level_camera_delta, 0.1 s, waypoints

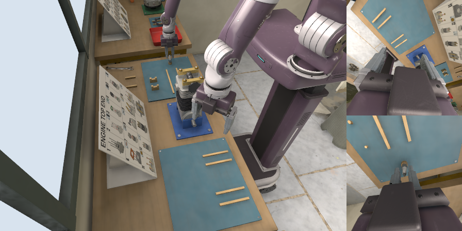R -36 728 1117, 0 100 -1, -100 0 -8, 24. L 104 505 421, 0 100 0, -83 0 56, 94. Base. Camera 787, -2 75 66, 100 2 0

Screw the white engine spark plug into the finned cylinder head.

R500500500501500500483 L500500500500500500500 B501501500
